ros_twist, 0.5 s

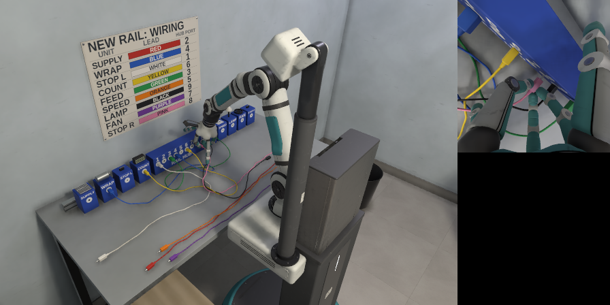R 626 -93 65, 35 0 -94, -17 -98 -6, 11, tips 0 -13 147, 106 -34 135, 6 11 147, -9 11 147, -105 -35 136. Base. Camera -408 812 969, 57 -60 -57, -72 -69 1

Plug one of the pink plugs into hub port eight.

twist: {linear: {x: 0.012, y: -0.002, z: -0.001}, angular: {x: 0.00, y: 0.01, z: 0.02}}
gripper: {position: 0.006}
thumb: {thumb_x: 0.000, thumb_y: 0.039, thumb_z: -0.028}
index: {index_x: -0.020, index_y: 0.006, index_z: 0.013}
middle: {middle_x: -0.022, middle_y: -0.029, middle_z: -0.024}
ring: {ring_x: 0.022, ring_y: -0.030, ring_z: -0.024}
little: {little_x: 0.012, little_y: 0.004, little_z: 0.007}
cmd_vel: {linear: {x: 0.000, y: 0.000}, angular: {z: 0.000}}
